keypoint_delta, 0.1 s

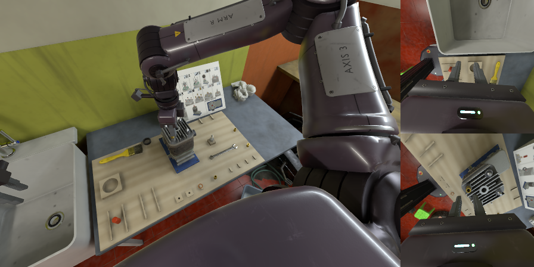R -94 418 343, 0 100 0, 0 0 100, 27. L -516 445 126, 0 100 0, -36 0 93, 30. Base. Head -28 52. Camera 1497, 0 79 61, 100 0 0

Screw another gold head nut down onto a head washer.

R508498497518500504482500496 L500500500499500500499500500 B500500500
